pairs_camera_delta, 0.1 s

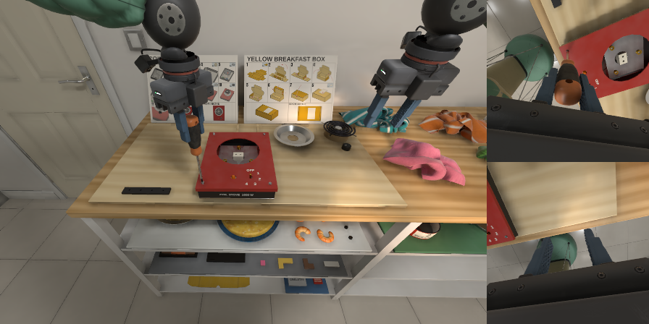R 307 -91 425, 1 65 76, 100 1 -1, 50. L -114 -68 436, -2 75 67, 59 -53 61, 32. Base. Camera 476, 0 -75 -66

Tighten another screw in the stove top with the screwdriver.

R: position x=-1 y=+0 z=+1 | L: position x=+0 y=+3 z=+3 rotation rx=-0.1 ry=+16.0 rz=+13.6 grip=-10 | base forward=+0 left=+0 turn_left=+0.0
